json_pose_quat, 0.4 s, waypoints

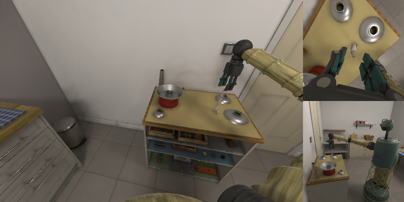R 576 -741 239, 0 0 -100, -99 17 0, 48. Base. Camera 131 -44 630, 74 -28 -61, -36 -93 -1
{"arm": {"position": [0.576, -0.741, 0.239], "rotation": [0.001, -0.645, 0.764, 0.002], "gripper": 0.048}, "base": [0.000, 0.000, 0.000]}

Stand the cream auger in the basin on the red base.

{"arm": {"position": [0.575, -0.747, 0.150], "rotation": [0.002, -0.645, 0.764, 0.002]}}
